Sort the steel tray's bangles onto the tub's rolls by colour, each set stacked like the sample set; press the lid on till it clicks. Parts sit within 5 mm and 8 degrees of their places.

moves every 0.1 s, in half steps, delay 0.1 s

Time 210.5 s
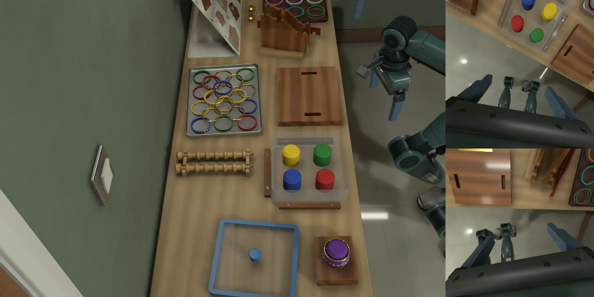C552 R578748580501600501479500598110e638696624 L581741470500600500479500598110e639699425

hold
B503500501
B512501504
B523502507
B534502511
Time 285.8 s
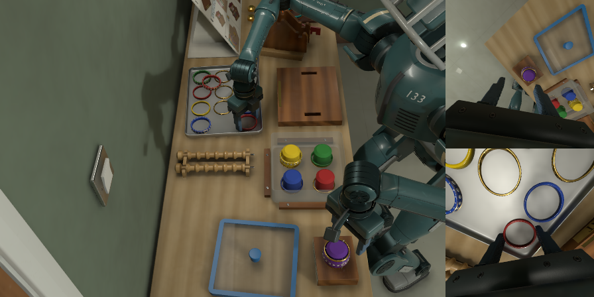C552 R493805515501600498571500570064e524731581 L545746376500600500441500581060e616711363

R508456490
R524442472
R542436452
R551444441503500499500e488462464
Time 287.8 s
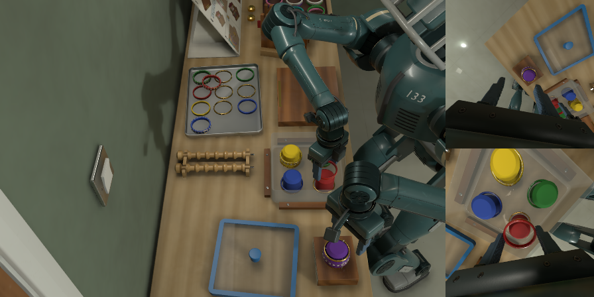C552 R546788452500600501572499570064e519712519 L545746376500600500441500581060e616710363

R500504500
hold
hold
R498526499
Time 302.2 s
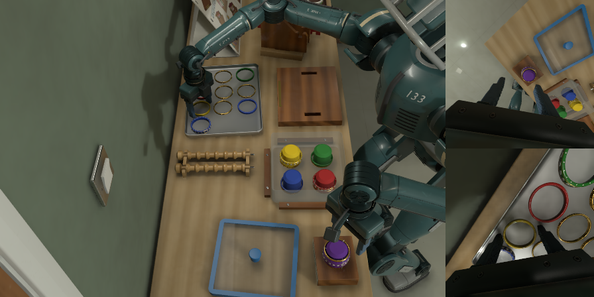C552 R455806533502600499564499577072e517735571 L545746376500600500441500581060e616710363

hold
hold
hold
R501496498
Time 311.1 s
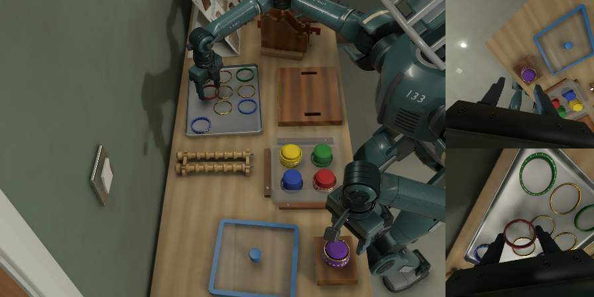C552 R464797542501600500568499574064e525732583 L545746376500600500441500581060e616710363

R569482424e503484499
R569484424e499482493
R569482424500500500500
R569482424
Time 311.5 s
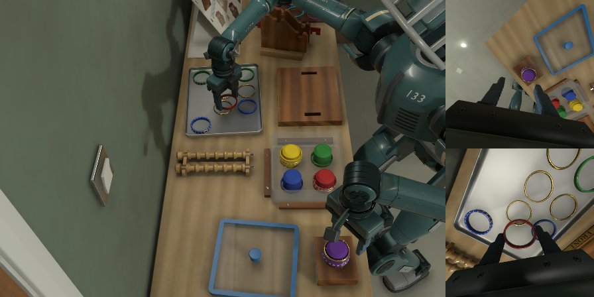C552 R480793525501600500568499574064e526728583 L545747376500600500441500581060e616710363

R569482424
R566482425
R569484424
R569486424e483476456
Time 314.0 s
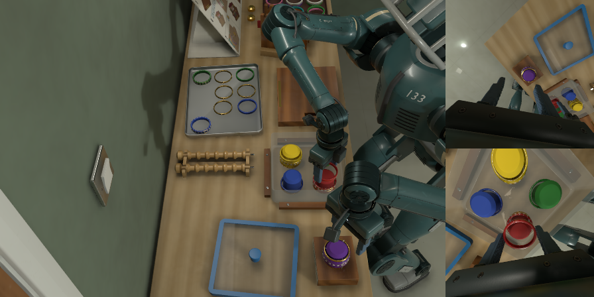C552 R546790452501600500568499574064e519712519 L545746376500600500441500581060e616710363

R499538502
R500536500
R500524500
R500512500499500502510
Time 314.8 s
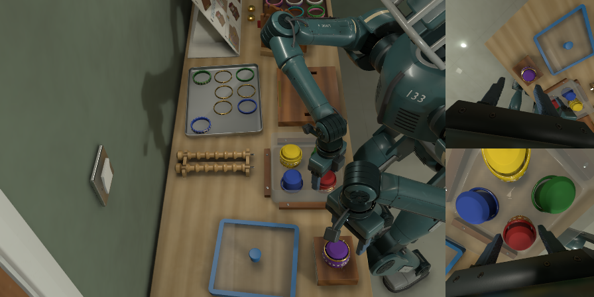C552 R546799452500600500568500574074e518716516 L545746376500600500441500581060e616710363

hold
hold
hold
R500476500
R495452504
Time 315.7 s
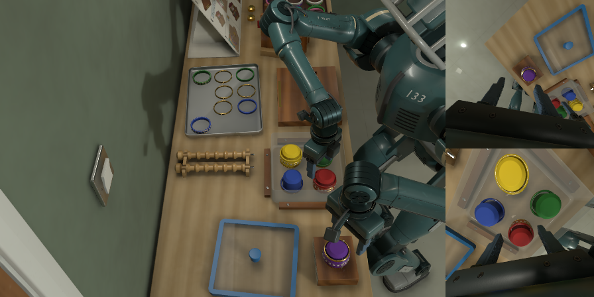C552 R539788459500600499568501574072e517711531 L545746376500600500441500581060e616710363

R431500576e494510590
R432502574
R431502576502502501500
R432504574
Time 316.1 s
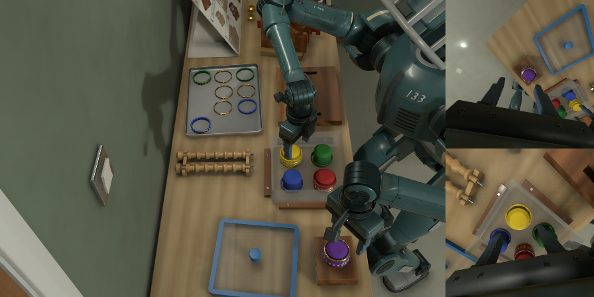C552 R526787474500600499568500574072e516713547 L545746376500600500441500581060e616710363

R431502576
R431502576e517516573
R431502576e520516568
R431504576e519520561
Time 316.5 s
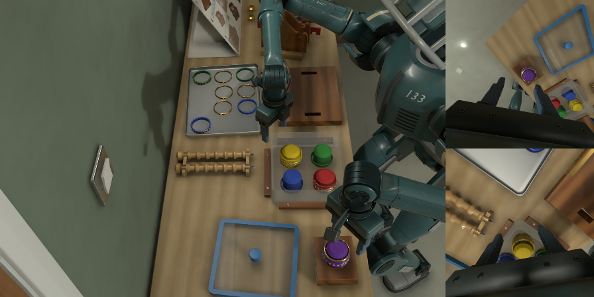C552 R511788491500600500568500573072e519718564 L545746376500600500441500581060e616710363

R431510576500502500500e520520554
R432516574
R433518573
R433522573
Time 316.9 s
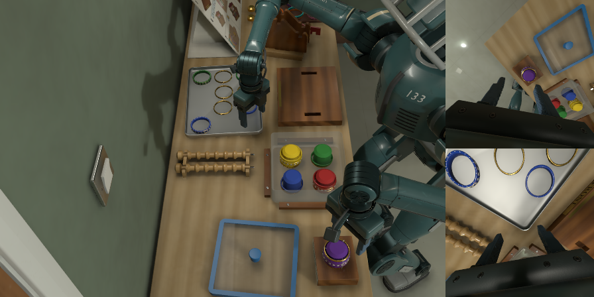C552 R494791510501600499569500573072e524724579 L545746376500600500441500581060e616710363

R433524573502502501500
R436524572
R440522568
R449518556e503506506
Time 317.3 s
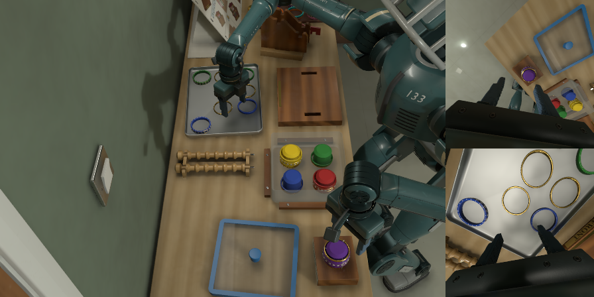C552 R481795524501600500569500572072e526728583 L545746376500600500441500581060e616710363

R465512538
R481504517
R492502507
R496500503
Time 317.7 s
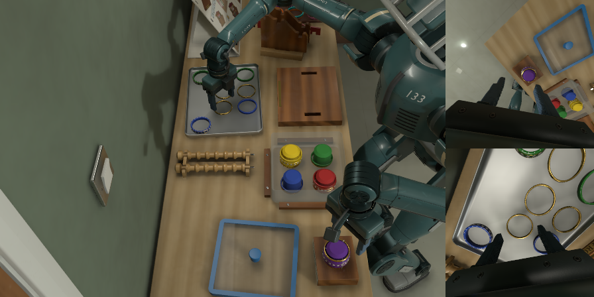C552 R473798533501600500569500572072e526730584 L545746376500600500441500581060e616710363

hold
hold
hold
R503512499
R503526499
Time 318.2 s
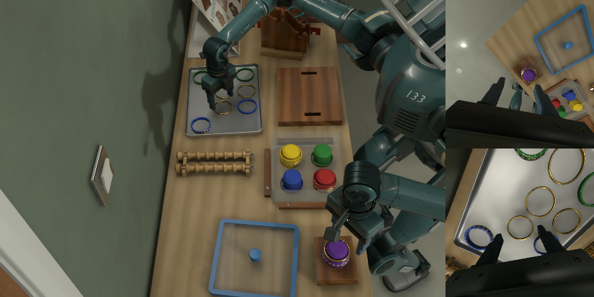C552 R473798533500600500569500572072e526730584 L545746376500600500441500581060e616710363

R502532501
R500528500
R500518500
R500510500
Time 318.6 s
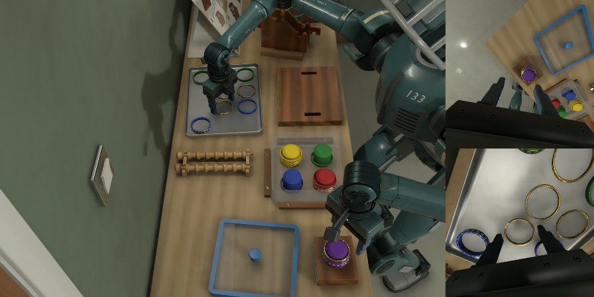C552 R473805533500600500569500572072e525732584 L545746376500600500441500581060e616710363

hold
R500502500
R500500500500500500486
hold
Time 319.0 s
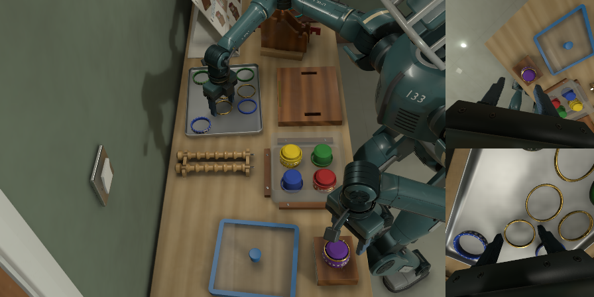C552 R473806533500600500569500572071e525732584 L545746376500600500441500581060e616710363

hold
hold
R501496498
R506478494500500500495
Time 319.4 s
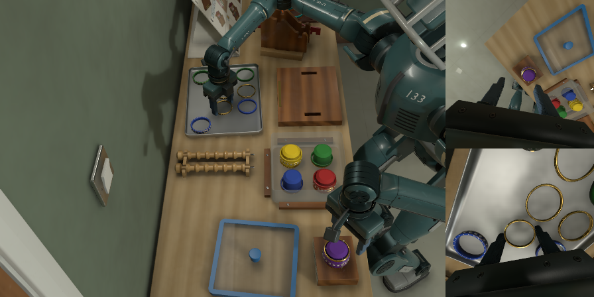C552 R473806533500600500569500572062e525732584 L545746376500600500441500581060e616710363

R513458484
R534454464
R553458440
R563466430e493474483
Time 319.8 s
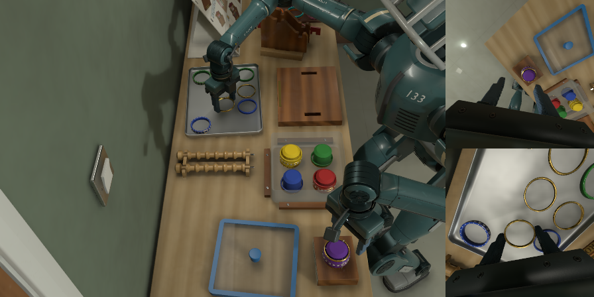C552 R477798529500600500570500572062e526730584 L545746376500600500441500581060e616710363

R564470428
R566472425
R565474426
R568476426
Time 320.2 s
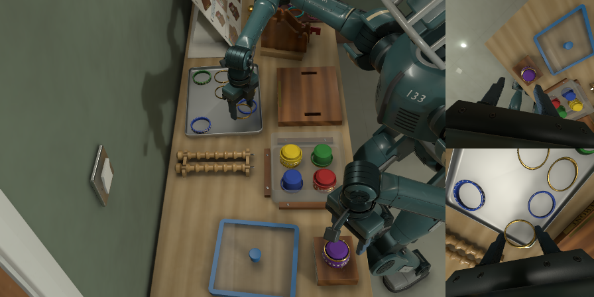C552 R491791513500600501569500572062e524724579 L545746376500600500441500581060e616710363

R568482426e484470450
R566488425
R569494424
R570496422
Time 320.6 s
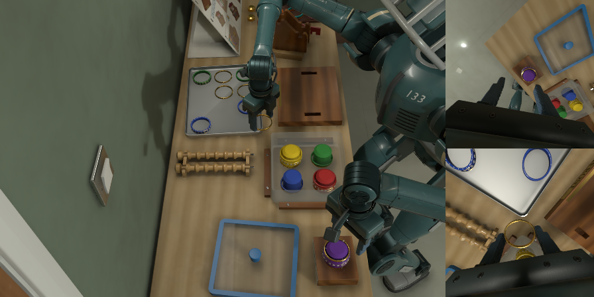C552 R506787497500600501570500572062e520719569 L545747376500600500441500581060e616711363

R565498426
R559504434e489482432
R550510445e492486439
R529512468e495496463
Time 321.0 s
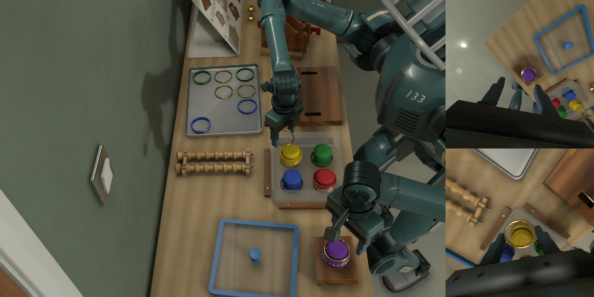C552 R520787480500600501570500572062e517714553 L545746376500600500441500581060e616710363

R508512489
R501508498
R500504500
hold
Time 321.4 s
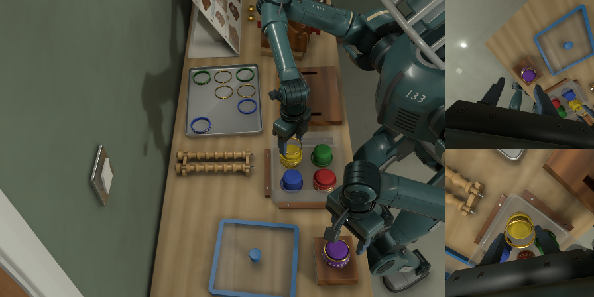C552 R524789476500600500570500572062e516714548 L545746376500600500441500581060e616710363

hold
hold
R499524502
R499544502
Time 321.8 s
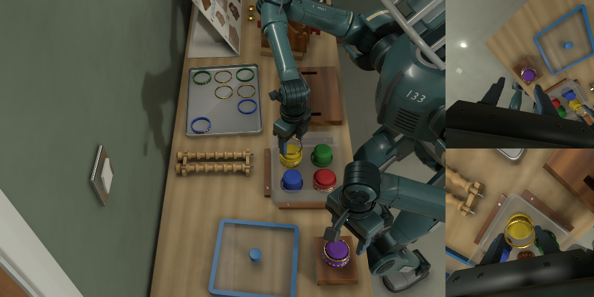C552 R524790476500600500570500572062e516714548 L545746376500600500441500581060e616710363

R500534500
R500514500500500500510
R500506500500500500508
hold
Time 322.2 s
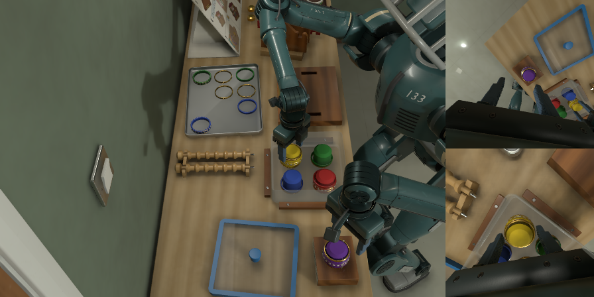C552 R524796476500600501569499572070e514718547 L545746376500600500441500581060e616710363

hold
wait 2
R499474502
R497448510
R485448540
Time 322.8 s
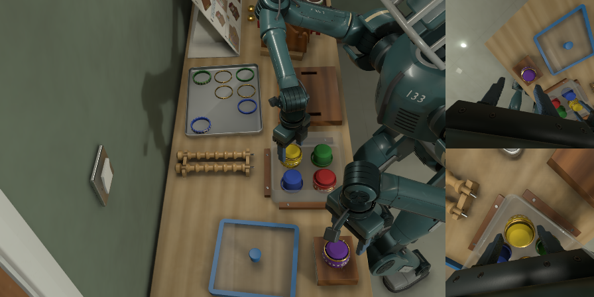C552 R524794476500600500569500572070e515717547 L545746376500600500441500581060e616710363

R471462571e522490580
R461482588e526504594
R459498596e529520598
R459508600e533530598
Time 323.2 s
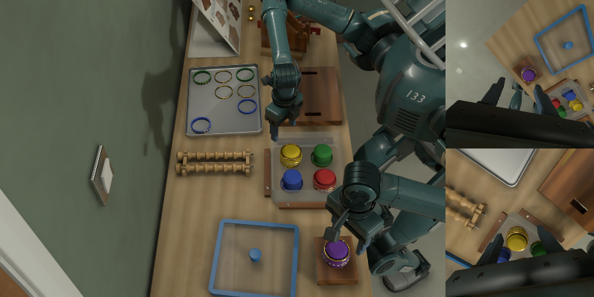C552 R518786490500600500570500572070e519715563 L545746376500600500441500581060e616711363

R457514600e537536591
R457520600502502501500e542536585
R457522600
R460522599
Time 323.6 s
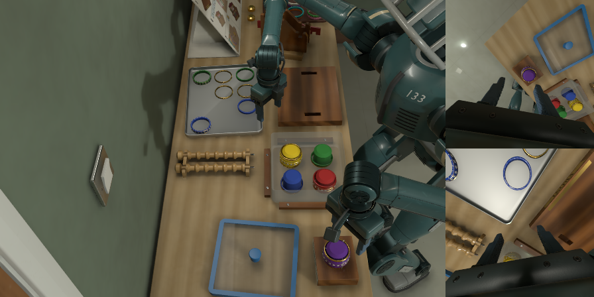C552 R509789512500600500570500572070e528723584 L545746376500600500441500581060e616710363

R459524596
R458524598
R458524598
R463522589
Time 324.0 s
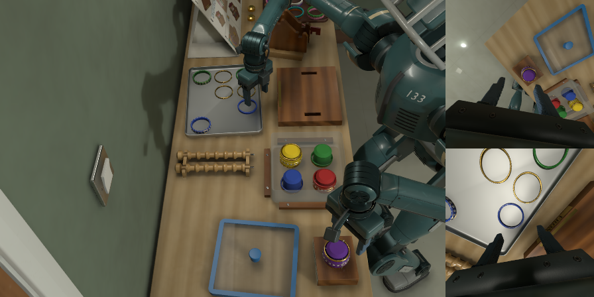C552 R500794534500600500570500572070e539733598 L545746376500600500441500581060e616710363

R469518574
R478512549502502501500
R488506526
R494502511
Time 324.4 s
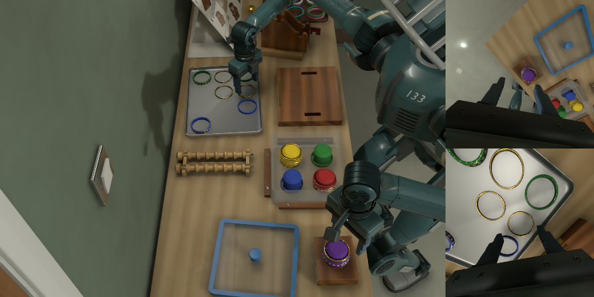C552 R493798550500600500570500571070e545738604 L545746376500600500441500581060e616710363

R498500504
hold
R500500500
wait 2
R501512498498494499500
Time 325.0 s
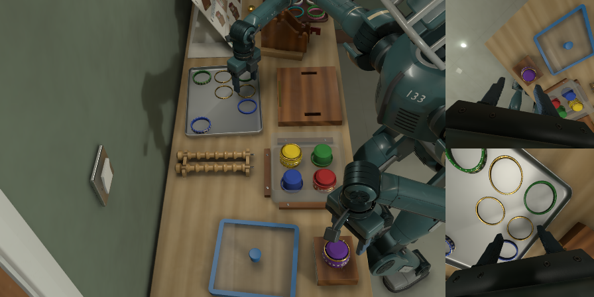C552 R493798551500600500571500571070e546739604 L545746376500600500441500581060e616710363

R502522496498490499500
R503530499
R501530498500496500500
R501522498
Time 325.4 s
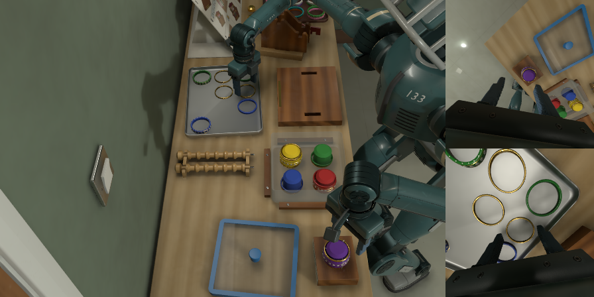C552 R493802551500600500567500574070e546739604 L545746376500600500441500581060e616710363

R500510500
hold
hold
R500500500500500500487
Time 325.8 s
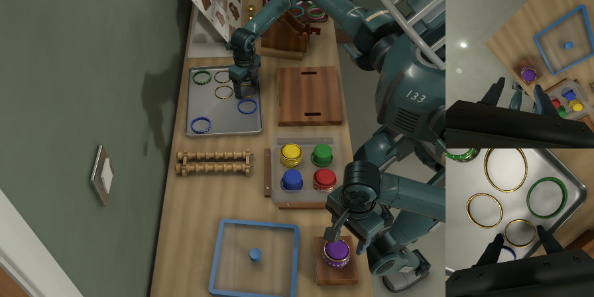C552 R493805551501600500566500575070e545740604 L545746376500600500441500581060e616710363

hold
hold
hold
R501496498
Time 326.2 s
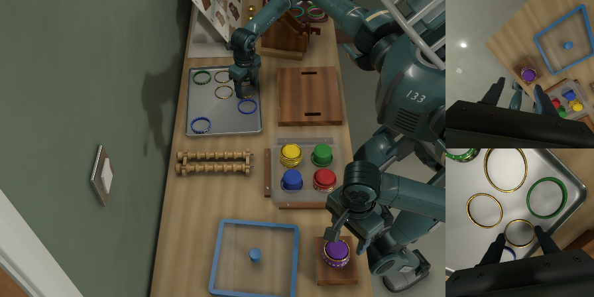C552 R493805551501600500566500575062e545740604 L545746376500600500441500581060e616710363

R504478493
R510460482
R525460454
R538466427
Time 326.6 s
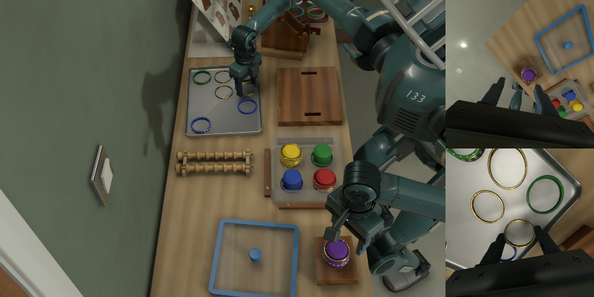C552 R494801549500600500566500575062e545739604 L545746376500600500441500581060e616710363

R544474415
R548478412
R549478411e456464455
R549478411e456458451
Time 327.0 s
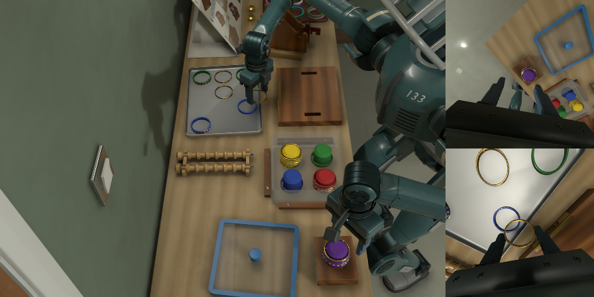C552 R503794531500600500567500575062e538734598 L545746376500600500441500581060e616710363

R546480411e456458444
R547480410
R548480412
R549484411
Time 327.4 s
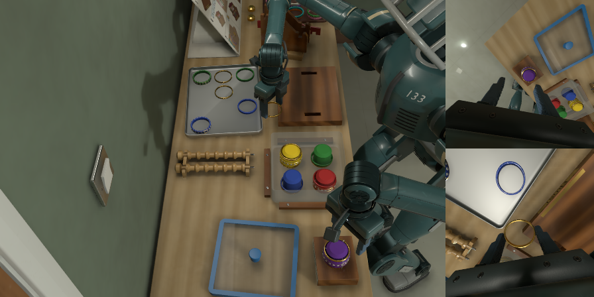C552 R514790511500600500567500575062e528725585 L545746376500600500441500581060e616710363

R547490410
R548494408e467468402
R550496409e473470399
R550498409e481474398
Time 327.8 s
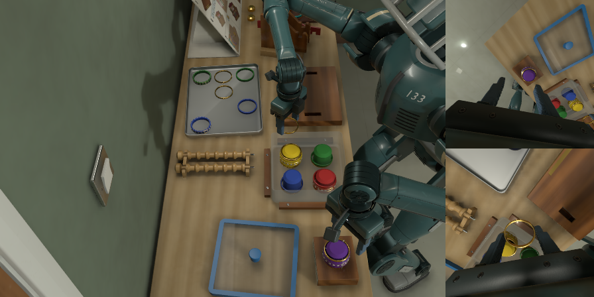C552 R525787492500600500567500575062e519718565 L545746376500600500441500581060e616710363

R550500409
R548498408
R547498410
R546498411500500500500
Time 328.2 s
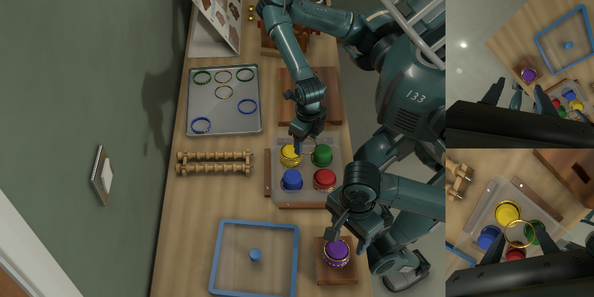C552 R536787471500600500567500575062e516714541 L545746376500600500441500581060e616710363

R542504423
R535510437
R521512461e510500457
R506512485
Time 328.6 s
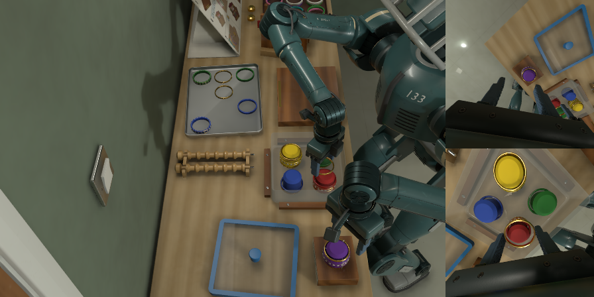C552 R545788454500600501567499575062e518714521 L545746376500600500441500581060e616710363

R499508497
hold
R500502500
hold
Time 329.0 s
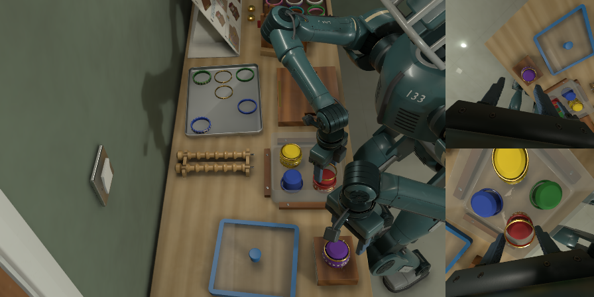C552 R546790452500600500567500575062e518714519 L545746376500600500441500581060e616710363

hold
hold
R499524502
R499544502
R500534500
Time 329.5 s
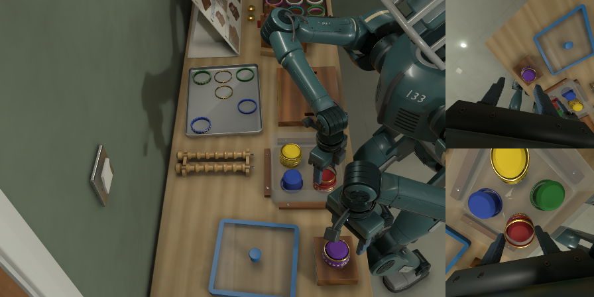C552 R546793452500600501567500575062e518715518 L545746376500600500441500581060e616710363

R500516500500500500510
R500504500500500500508
hold
R500500500
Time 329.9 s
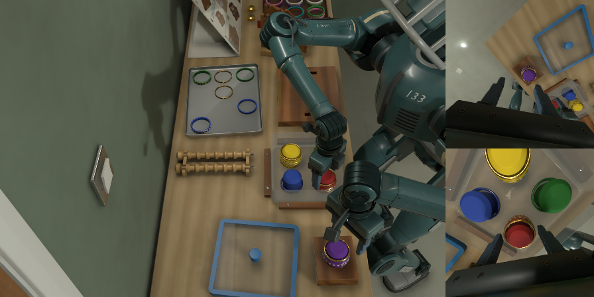C552 R546797452500600501567500575070e517717517 L545746376500600500441500581060e616710363

hold
hold
R496472503
R489448508
R462450527500502500500
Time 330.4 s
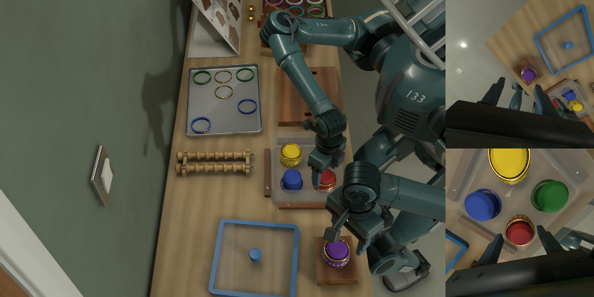C552 R545793453500600500567500575070e517716518 L545746376500600500441500581060e616710363

R431466547500504500500
R415484559500506500500e489500583
R409498562500506500500e492506582
R406502563500506500500
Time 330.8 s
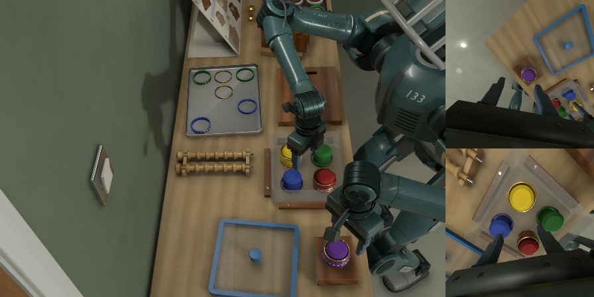C552 R530787463500600500569500572070e516714533 L545747376500600500441500581060e616710363

R409502562502506501500
R409502562502506501500
R409502562500504500503
R408506564500504500500
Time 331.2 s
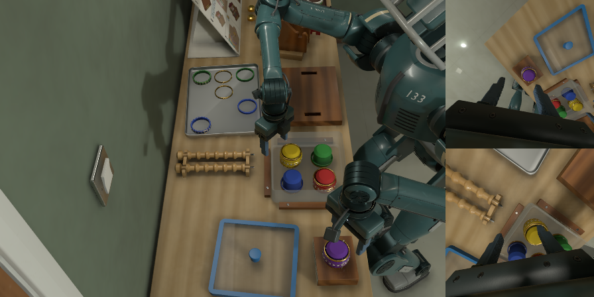C552 R510787477501600500572500569070e515718549 L545746376500600500441500581060e616710363

R408510564502506501500e506514544
R410514560501506503500e506512535
R411516558499506502500e503518529
R409522562500506500500e501522523
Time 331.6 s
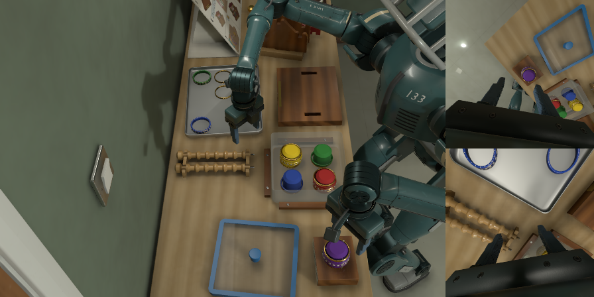C552 R489789491500600500575500566073e516722560 L545746376500600500441500581060e616710363

R408522564502506501500e500520513
R410522560502506501500
R413520559499506502500
R419518556499504502500
